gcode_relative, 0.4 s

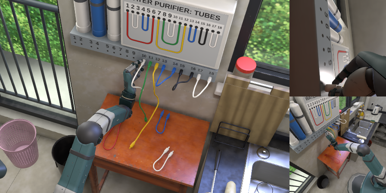R 766 -15 426, 86 -37 36, -15 48 86, 1, tips 12 36 124, 16 59 126, 7 45 62. Base. Camera -333 -455 1649, 59 22 -78, 40 -91 4

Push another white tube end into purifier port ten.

G91 G1 X-8.8 Y-0.7 Z0.4 A1.0 B-0.1 C1.0 S0.0
M100 (thumb) -3.2 -16.0 9.7
M100 (index) -3.6 16.5 12.0
